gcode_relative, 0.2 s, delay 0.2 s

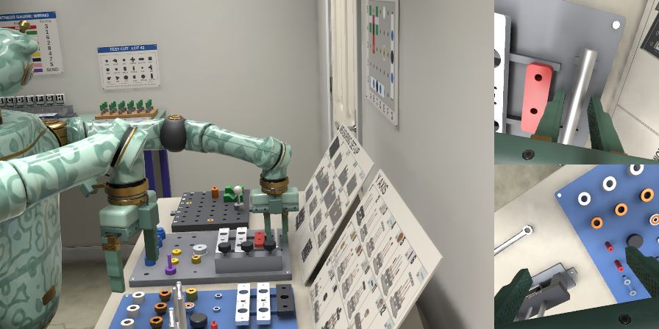R 448 -239 167, -1 0 -100, 17 99 0, 110. L 631 258 15, 0 0 -100, 99 11 0, 28. Base. Camera 785 -1147 599, -15 95 -27, 99 14 -6

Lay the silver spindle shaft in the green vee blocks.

T2 G91 G1 X0.0 Y0.0 Z0.0 A0.0 B0.0 C0.0 S0.0
